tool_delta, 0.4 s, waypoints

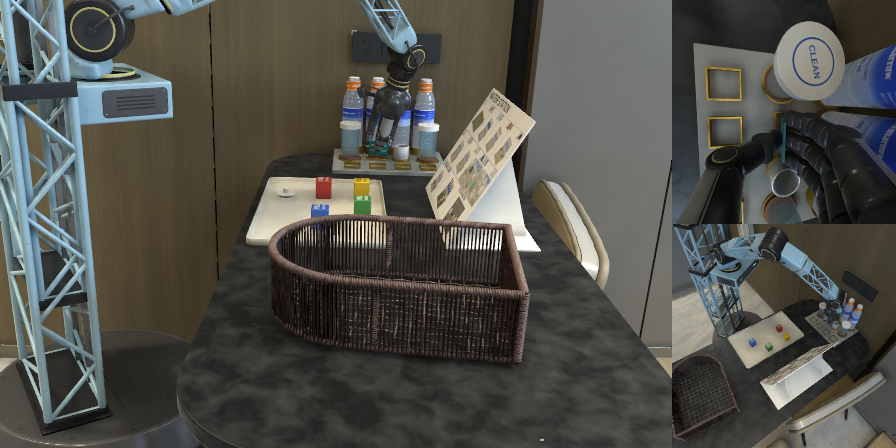R 135 455 2021, -21 94 27, 5 -26 96, 0, tips 0 -12 176, 30 8 178, 0 9 178, -30 9 178. Base. Camera 523, 1 33 94, 100 -2 0

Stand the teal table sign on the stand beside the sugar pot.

R501503502508496501500t500508496i500496498m500496498r500496498 B500500500
